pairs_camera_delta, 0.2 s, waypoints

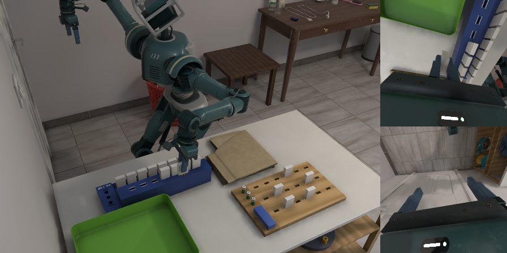R -578 -443 1760, 0 79 61, 56 51 -65, 110. L -29 151 1318, -12 82 56, -45 -55 71, 15. Base. Camera 1141, 0 -79 -61

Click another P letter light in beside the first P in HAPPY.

R: position x=+0 y=+0 z=+0 | L: position x=-49 y=-18 z=+14 rotation rx=-0.1 ry=+0.1 rz=+0.5 grip=-15 | base forward=-1 left=+0 turn_left=+0.0
